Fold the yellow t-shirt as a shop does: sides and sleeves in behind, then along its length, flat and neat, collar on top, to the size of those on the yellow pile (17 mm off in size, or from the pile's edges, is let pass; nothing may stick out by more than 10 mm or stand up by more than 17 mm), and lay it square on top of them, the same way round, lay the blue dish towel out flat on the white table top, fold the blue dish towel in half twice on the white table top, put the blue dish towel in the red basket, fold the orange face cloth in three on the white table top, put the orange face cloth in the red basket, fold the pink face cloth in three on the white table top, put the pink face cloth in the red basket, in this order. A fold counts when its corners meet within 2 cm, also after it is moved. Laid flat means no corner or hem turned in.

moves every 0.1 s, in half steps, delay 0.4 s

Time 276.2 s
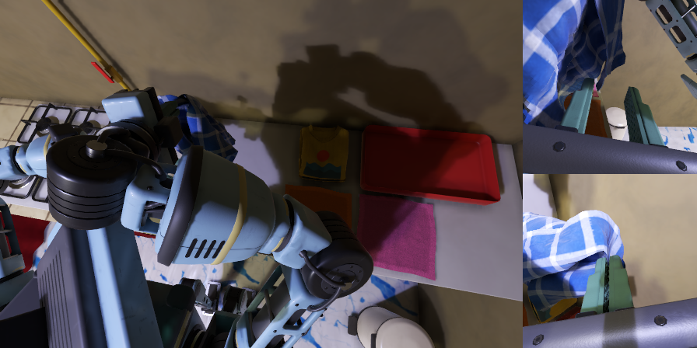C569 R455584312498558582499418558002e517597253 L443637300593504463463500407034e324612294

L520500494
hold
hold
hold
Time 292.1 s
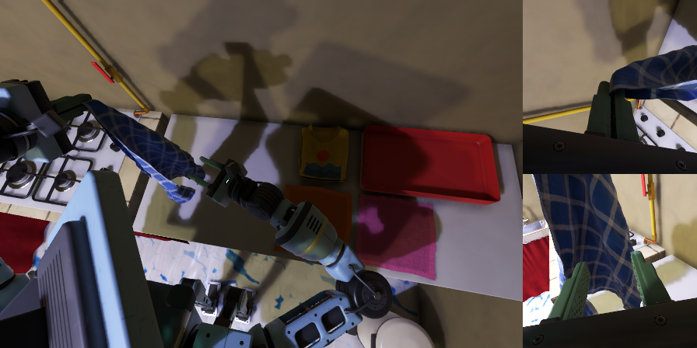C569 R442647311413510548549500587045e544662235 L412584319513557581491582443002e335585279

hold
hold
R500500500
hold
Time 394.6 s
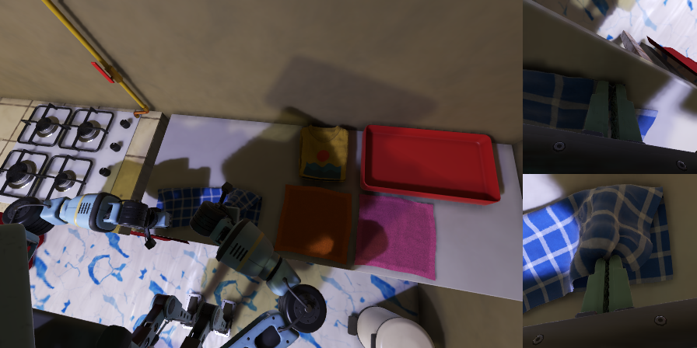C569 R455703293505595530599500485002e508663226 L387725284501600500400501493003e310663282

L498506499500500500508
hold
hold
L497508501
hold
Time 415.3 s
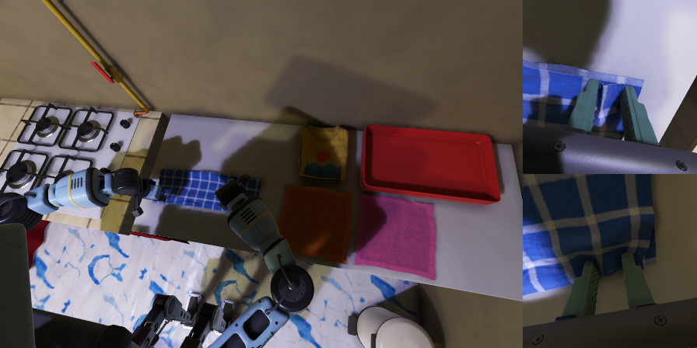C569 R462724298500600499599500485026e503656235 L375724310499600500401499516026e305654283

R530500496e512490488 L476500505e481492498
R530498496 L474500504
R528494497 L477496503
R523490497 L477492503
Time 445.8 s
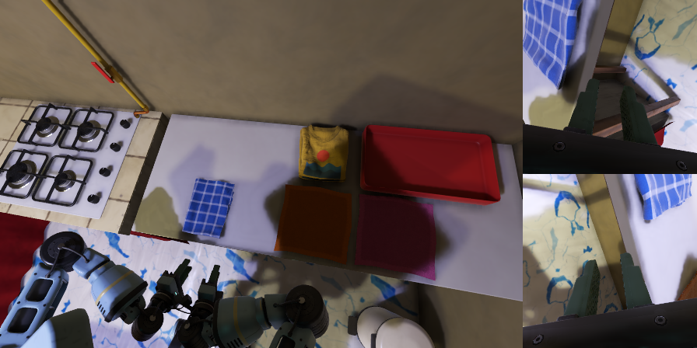C569 R441721246505566575518426565024e512674222 L413721250519567572497574432024e345664256

R513492501505500489540 L493462534479500512540
R515492500508500488536 L495456544474500514540
R517492501508500488500 L498460554472502514540
R517494501509500491500 L503470561471502511533
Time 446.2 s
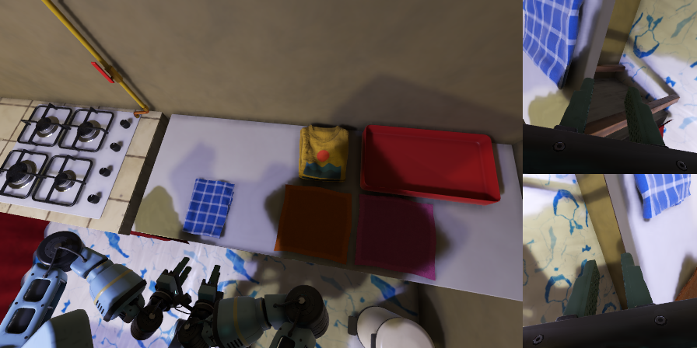C569 R441720245505566575518426564025e512674222 L413720250518568571496573431034e344663257

R517496501509500495500 L506478564472500509500
R518496499508500497500 L510484566473500507500e493472501
R516496498508500497500 L512490567472500505500e497482501
R515498500507500499500 L513494567472500503500e508490501
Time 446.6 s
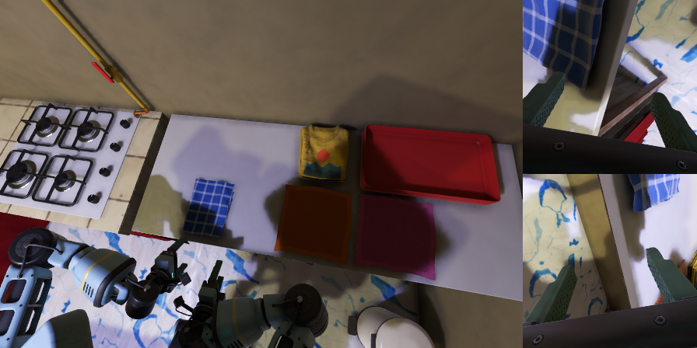C569 R444719245511562578511421561075e512673222 L412711259511581558489559420092e337653258

R515498500507502499500 L513498569474500504500
R517498501507502499500 L513500569474500504500
R518498499510500498500 L513504567474500504500
R520498500512500499500 L514508566474500504500
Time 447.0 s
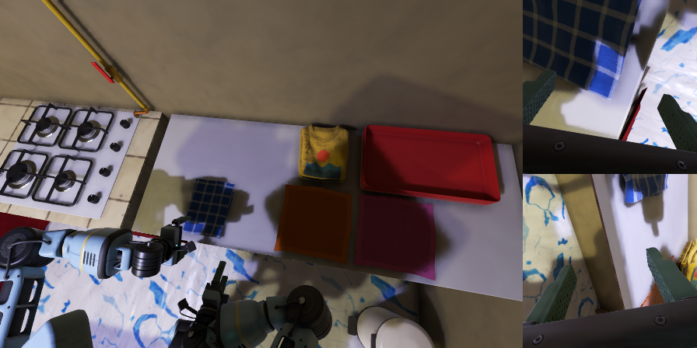C569 R448718245512556582508417555075e513672222 L415707275506593536486537408110e335647258

R522498501512500499500 L513518563476500505500
R526500501512500499500 L513532559479500504500
R528500502514500498500e524510476 L511548544483500503500
R526500501517500497500e525516474 L507560529489500504500
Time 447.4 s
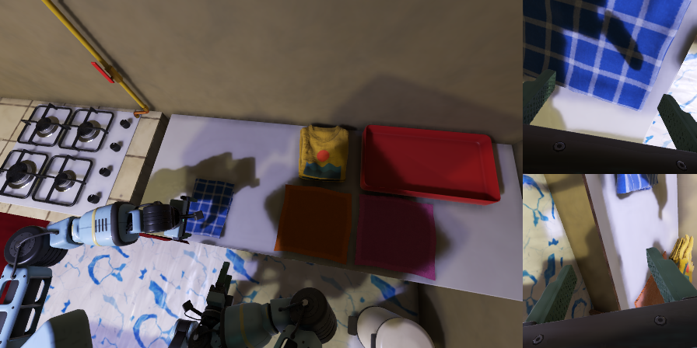C569 R452717245513550585508414550075e516672220 L418707290503599517485517403110e341647259

R521500498514500498500e519516478 L502554516
R512500499509500500500e515512482 L499540506500500500500
R504500500e507506490 L499520502
Re502502496
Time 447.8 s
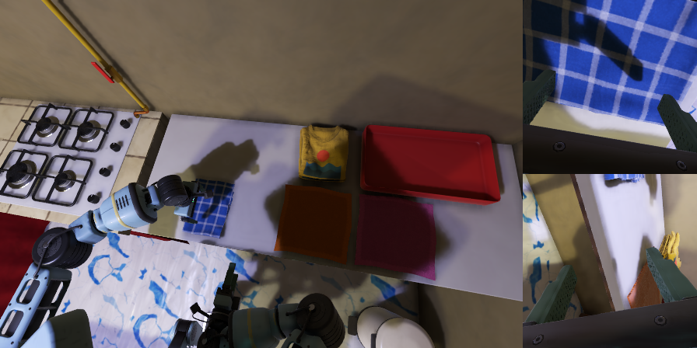C569 R458717246514541590506409541075e520672217 L420716301500600501484501401110e355652258

hold
hold
L500500500
L500502500
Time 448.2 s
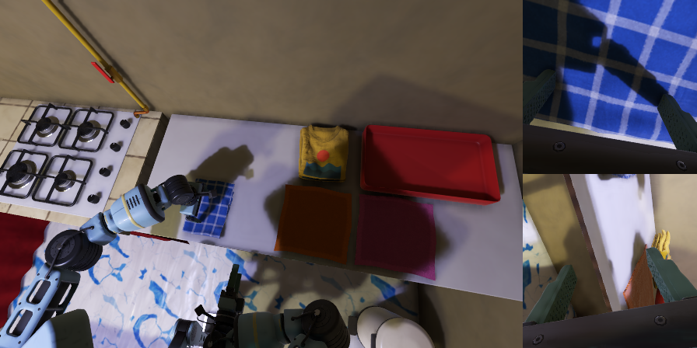C569 R460717246514536592506407536075e523675213 L421723302500600500484500401110e359657257

L500504500
L500504500
L500504500
L500504500
hold
L500502500
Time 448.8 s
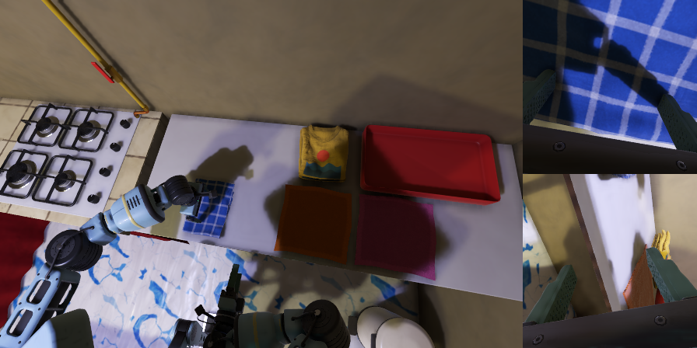C569 R460717246514536592506407536075e523675213 L421723302500600500484500401110e359657257

L500504500
L500504500
L500504500
L500504500
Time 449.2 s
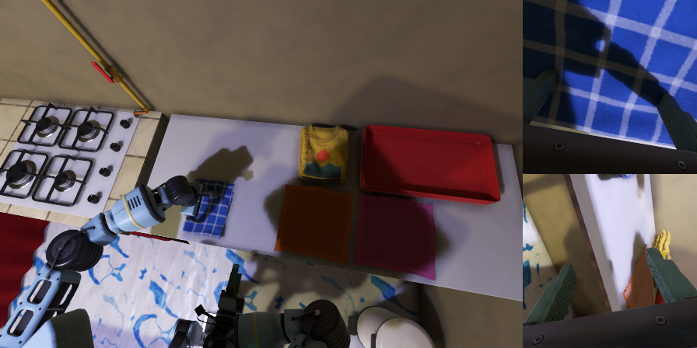C569 R460717246514536592506407536075e523675213 L421724302500600500484500401110e359657257

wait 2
L500504500500496500500
L501504498500490500500
L503504497500482500500
L503502497500474500500
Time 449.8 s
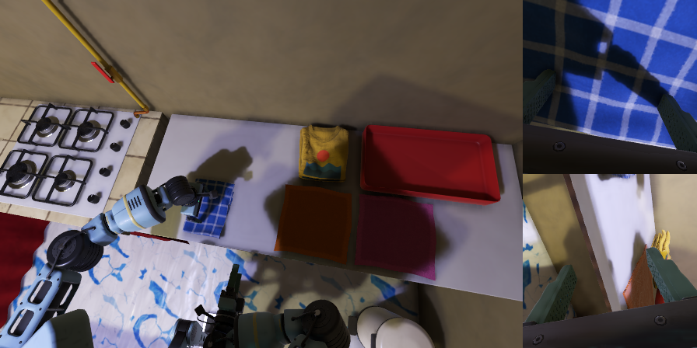C569 R460717246514536592506407536075e523675213 L421724302500600500484500401110e359658257

L504504495500470500500
L504504495500470500500
L504504495500470500500
L504504495500470500500
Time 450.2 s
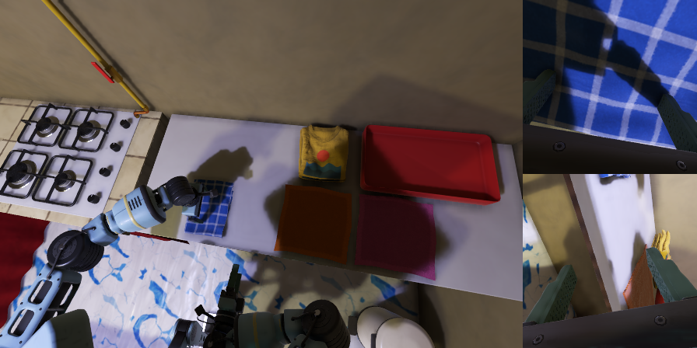C569 R460717246514536592506407536075e523675213 L421724302500600500493500400110e359658257

L504504495500470500500
L504504495500470500500
L505504494500470500500
L503504493500470500500
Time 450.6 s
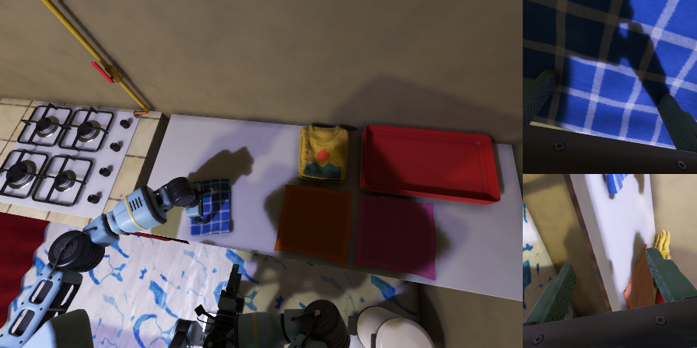C569 R460717246514536592506407536075e523675213 L422724301500600500515500401110e360659257

L504504491500470500500
L504504491500470500500
L504504491500470500500
L504504491500470500500
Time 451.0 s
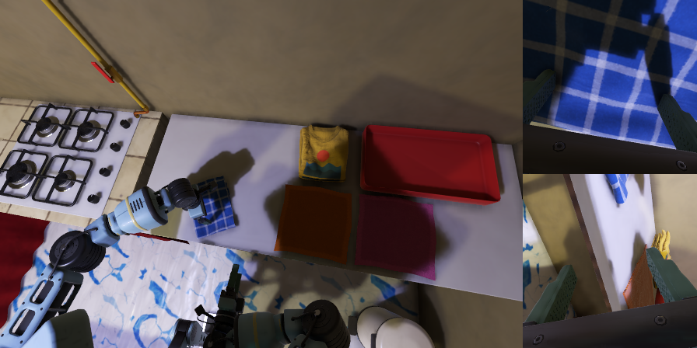C569 R460717246514536592506407536075e523675213 L423724300500600500536500407110e360659256

L504504491500470500500
L502504490500470500500
L503504488500470500500
L503504488500470500500
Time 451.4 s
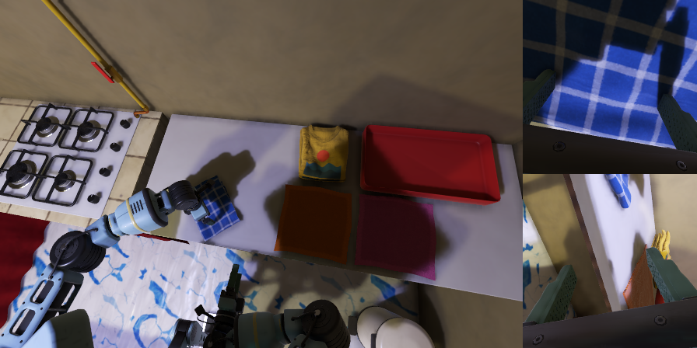C569 R460717246514536592506407536075e523675213 L424724298500600500556500417110e360660256

L504504486500470500500
L504504486500470500500
L504504486500470500500
L502504486500470500500
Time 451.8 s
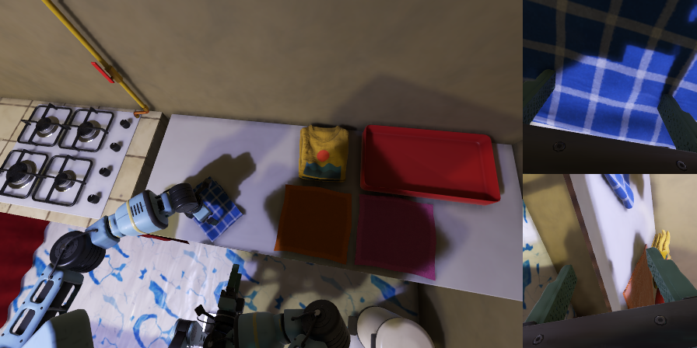C569 R460717246514536592506407536075e523675213 L424724296500600500570500429110e359661256

L503504484498470499500
L504504482498470499500
L505504480499470502500
L504504477499470502500
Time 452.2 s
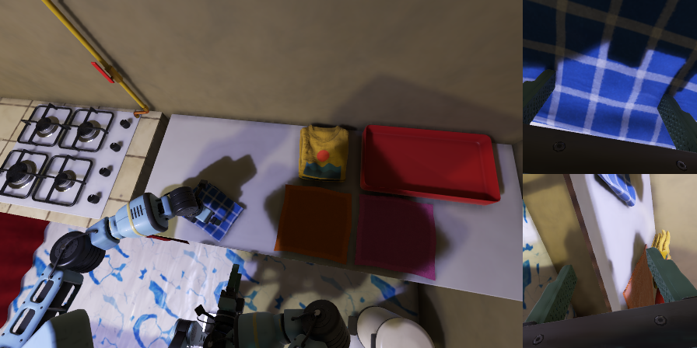C569 R460717246514536592506407536075e523675213 L425724293500600501586500448110e358662256

L503504473500472500500
L501504470500476500500
L500504465498482499500
L499504464498488499500
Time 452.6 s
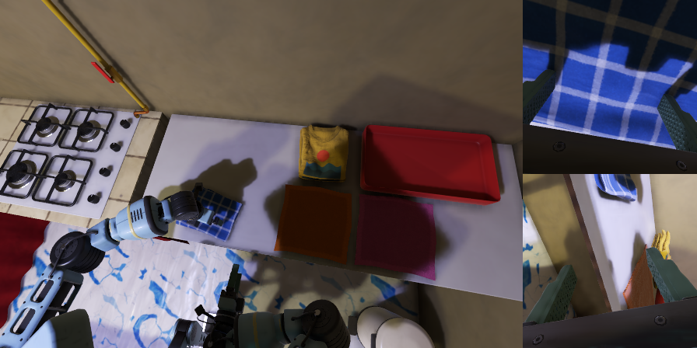C569 R460717246514536592506407536075e523675213 L426724290500600500595500468110e357663256

L497504463
L497504463
L497504468
L498504475
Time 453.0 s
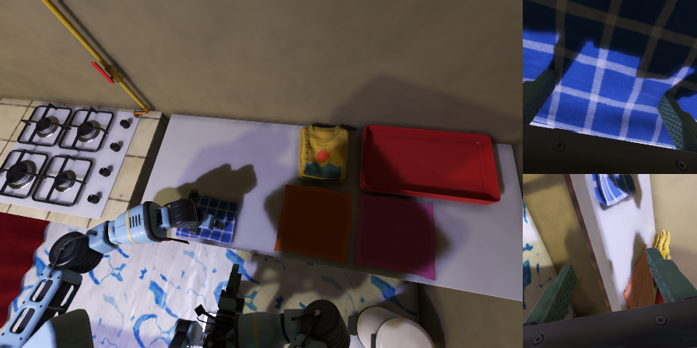C569 R460717246514536592506407536075e523675213 L426724283501600500599500483110e354664256

L498504484
hold
hold
hold
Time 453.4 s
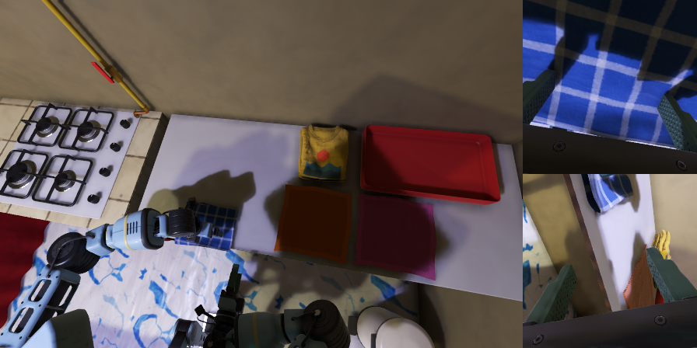C569 R460717246514536592506407536075e523675213 L425724277500600500599500485110e351666256

R497500501 L499486497500500500494
R494500504e499512493 L497466497502502501500
R491500505e499518488 L489454495508512501494
R492502503e498516490 L481456489516524503494
R492502503e497514492 L477464487522530505494
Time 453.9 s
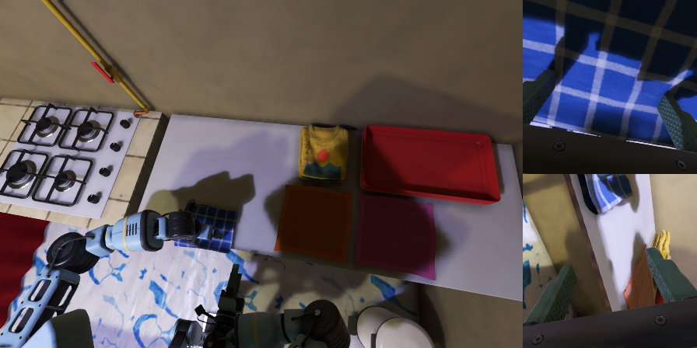C569 R460717246514536592506407536075e523675213 L425724275500600500599500485110e351666256

R492502503e497516492 L476474489522532505494
R492500503e497516492 L476480489523532504494
R492500503e498516490 L477482487523530504494
R492500503e498514490 L478484486522530505494
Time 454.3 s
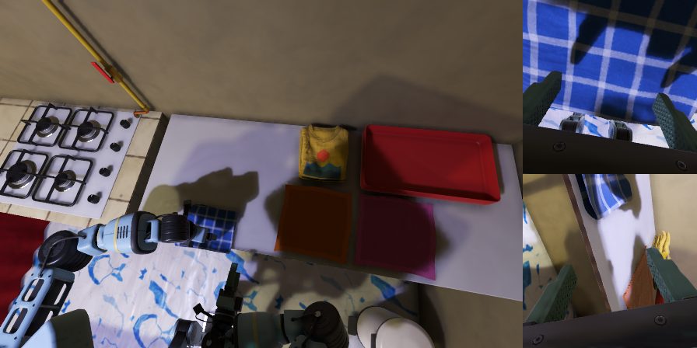C569 R458717246514536592506407536075e523678211 L423716274499600507597502476098e348661257

R495502502e497514492 L480488486521530507494
R493502501e497514492 L482490487523530508494
R492502503e494514493 L480494486523530508495
R491502505e493512497 L480494486524528511500
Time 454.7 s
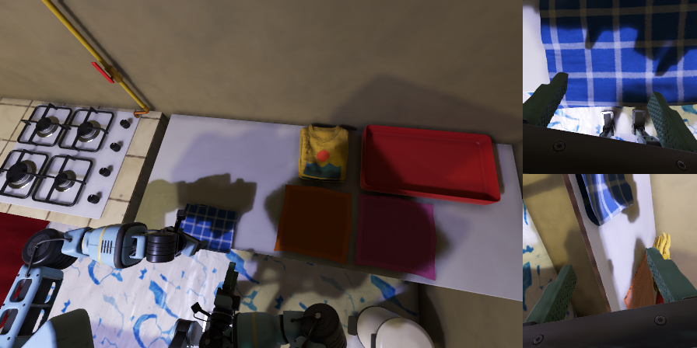C569 R457717247514536592506407536075e522681210 L418711271500597524589511455086e341657258

R490504502e490508502 L482498485523528513500
R490502502 L484500486523528513500
R489502504 L482502485525526513500
R489502504 L482506485524524515500
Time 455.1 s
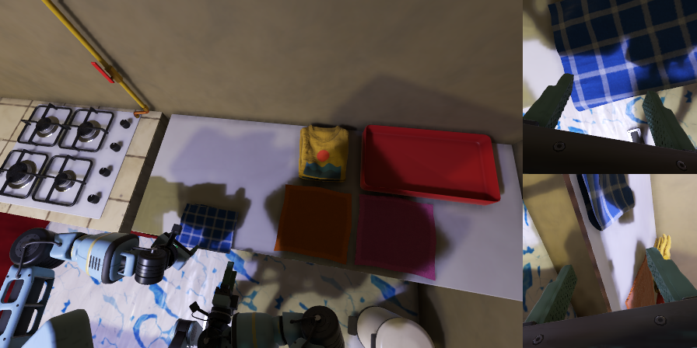C569 R455718248514536592506407536075e522684208 L414709268502592540576525440075e336654258

R489502504 L485508484524526515500
R489502504 L487510485526524516500
R488502503 L487510485526524516500e519494502
R488502503 L487510485525524518500e521492503
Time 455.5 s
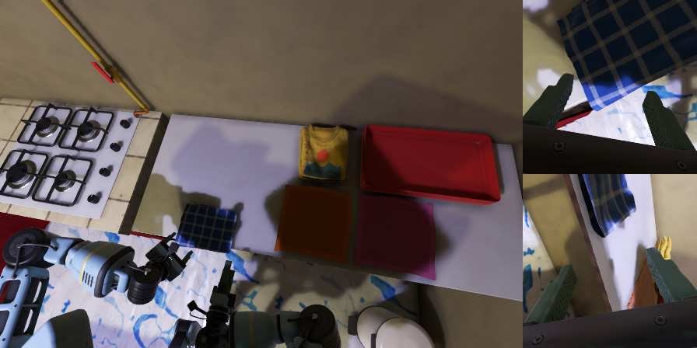C569 R453718248514536592506407536075e520685209 L410709266504584554561540432075e335651258

R488502503 L487510485525522518500e525496503
R489502504 L489514486527522519500
R487504505 L490516489527522519500
R484502506 L491518491527520519500
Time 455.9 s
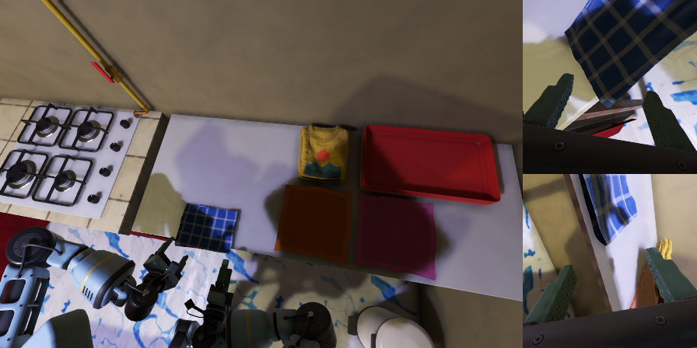C569 R450719249514536592506407536075e517686210 L407711262506572569540562432075e338650258

R484502506 L490520493527518519500
R482504505 L493524497529516519500
R481504507 L496526498528514521500e553520493
R484502506 L498524499523510517500e546518495
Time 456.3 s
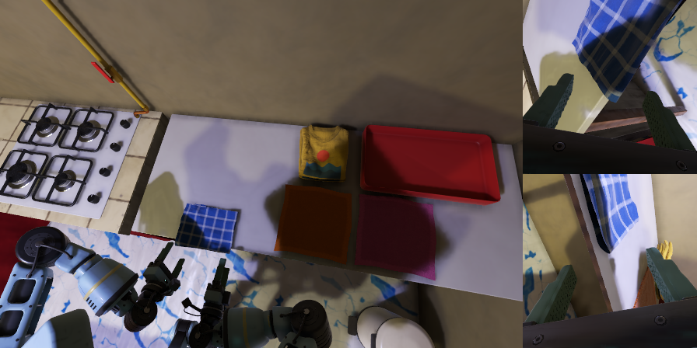C569 R448719250514536592506407536075e515688211 L404713259510558581520579441075e344651259

R489500504 L498516499517506512500
hold
hold
L499500502500500500500
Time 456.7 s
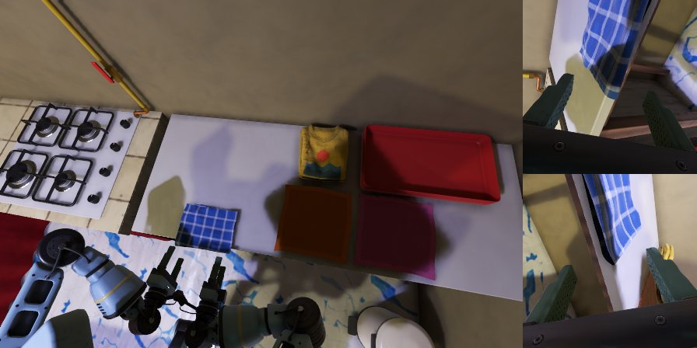C569 R444720251514536592506407536075e511689213 L403719258513542590501591458075e353654258

hold
hold
hold
R500502509 L500502509
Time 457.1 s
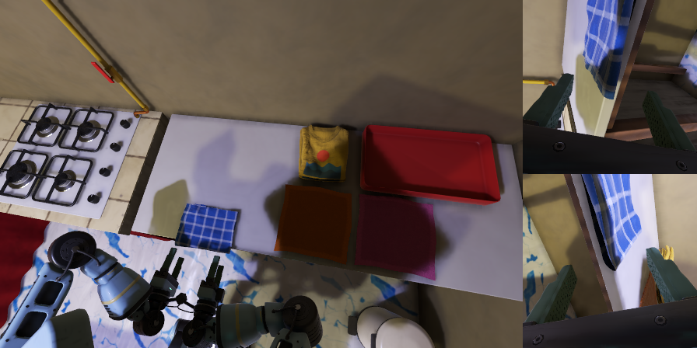C569 R443720252514536592506407536075e510690213 L402721258514536592495593465075e357656257

R503502519 L501502518
R505502528 L501502527498500499500
R507502534e506482507 L502502534
R506502536498500499500 L502502538497500501500e474488504
R506502536 L501502538e464502501
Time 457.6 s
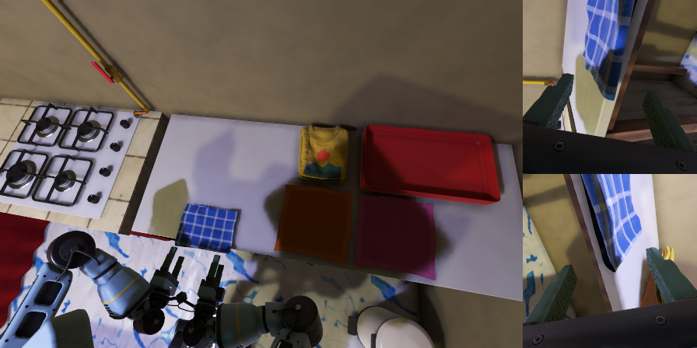C569 R443720253514536592506407536075e510690213 L402721260514536592495593465075e357656257

R505502528 L500502529e467508500
R502500521 L502500521e476506500
hold
R501500503
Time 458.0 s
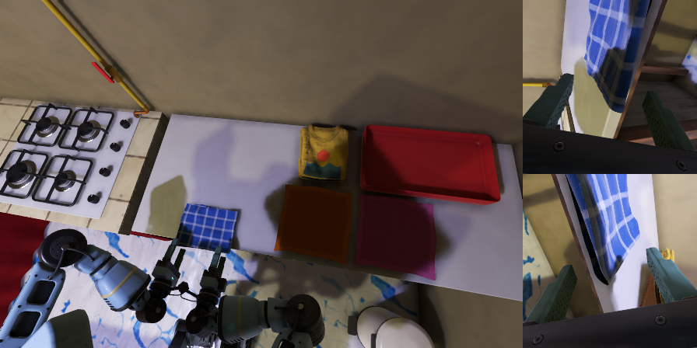C569 R444721260514537592505407537075e511687215 L403721267514537592495593463075e353653258

L500500500
hold
hold
R500500500500500500494 L500500500500500500494
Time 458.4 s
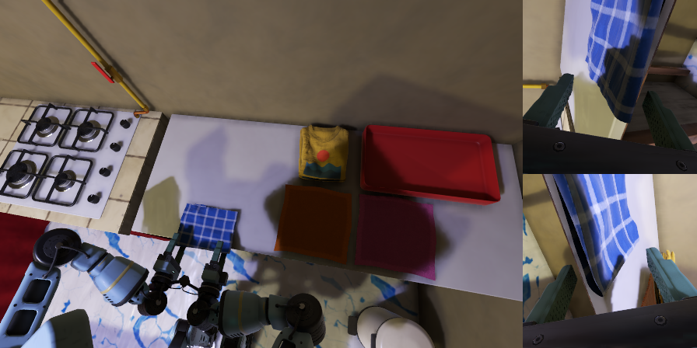C569 R445721264514537592505407537075e512685215 L403721271514537592495593463075e347655258

hold
R500500500500500500494 L500500500500500500494
R500500500500500500494
L500500500500500500494
R500500500500500500494
L500500500500500500494
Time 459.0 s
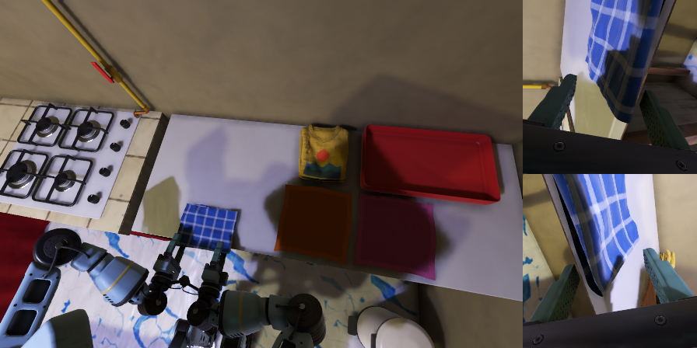C569 R445721264514537592505407537068e512685215 L403721271514537592495593463064e347655258

R500500500500500500494
L500500500500500500494
R500500500500500500494
L500500500500500500494
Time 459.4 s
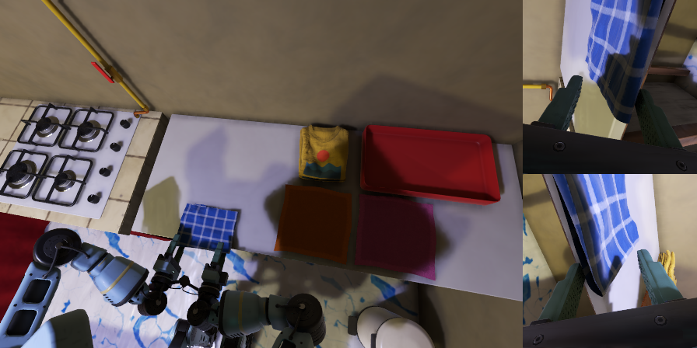C569 R445721264514537592505407537057e512685215 L403721271514537592495593463052e347655258

R500500500500500500494
L500500500500500500494
R500500500500500500494
L500500500500500500494
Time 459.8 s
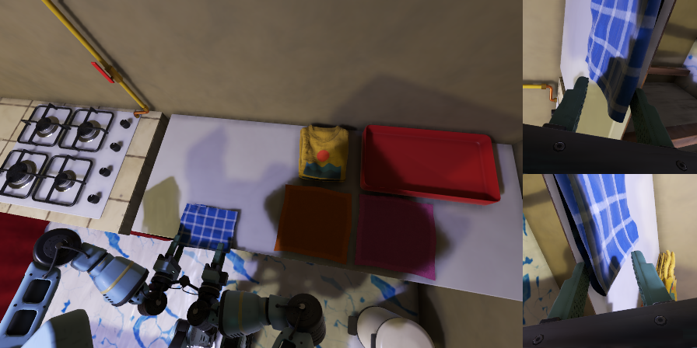C569 R445721264514537592505407537045e512685215 L403721271514537592495593463040e347655258

R500500500500500500494
L500500500500500500494
R500500500500500500494
L500500500500500500494
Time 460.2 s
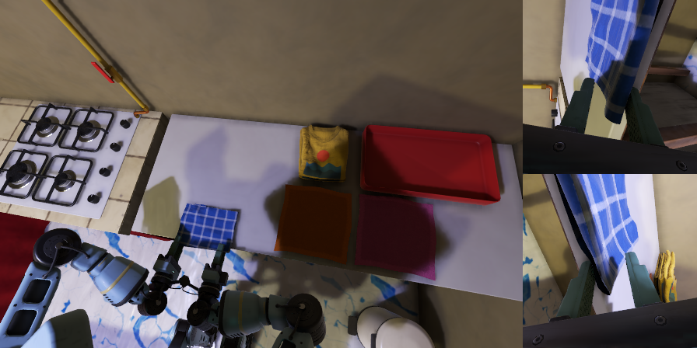C569 R445721264514537592505407537033e512685215 L403721271514537592495593463028e347655258

R500500500500500500494
L500500500500500500494
R500500500500500500495
L500500500500500500497
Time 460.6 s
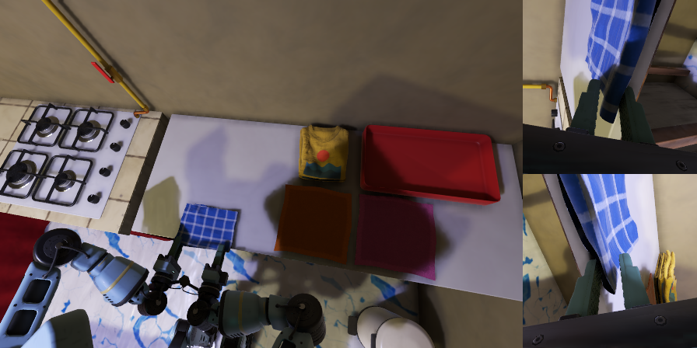C569 R445721264514537592505407537021e512685215 L403721271514537592495593463022e347655258

R500500500500500500497
L500500500500500500497
R500500500500500500497
hold
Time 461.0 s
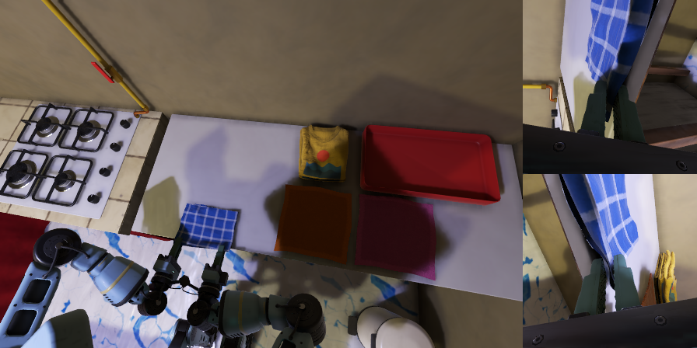C569 R445721264514537592505407537011e512685215 L403721271514537592495593463004e347655258

L500500500500500500504
hold
hold
R500500500500500500504
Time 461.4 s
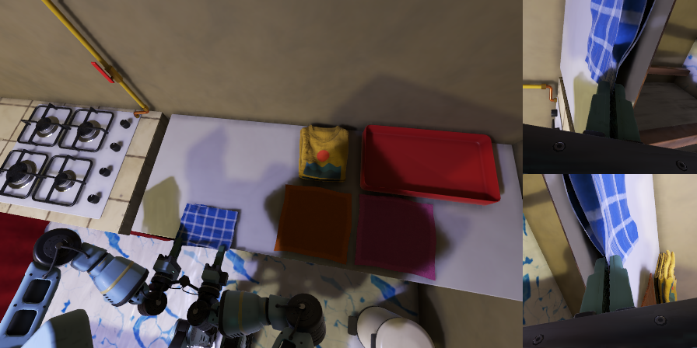C569 R445721264514537592505407537003e512685215 L403721271514537592495593463004e347655258

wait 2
R501488507493500501500 L501488507496500500500e478496501
R502476514488500501500 L502476514488500501500e458488501
R503464523483500503500 L503464523483500503500
R505456528479500504500 L503456528479500504500
R507452534475500502500 L505452533474500504500
R506456536474500504500 L505454533474500504500
R506458536472500505500 L504458535472500503500
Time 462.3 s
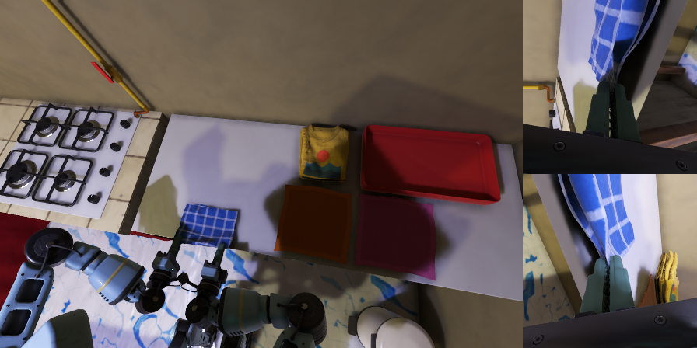C569 R445718266514542589506409542003e513683216 L403718273513543589494590458004e343653258

R506458536470500504500 L505458537472500505500
R505458537470500504500 L506458540470500504500
R507460538470500504500 L505458537470500504500
R507462538470500504500e493454521 L505460537469500506500e491454491
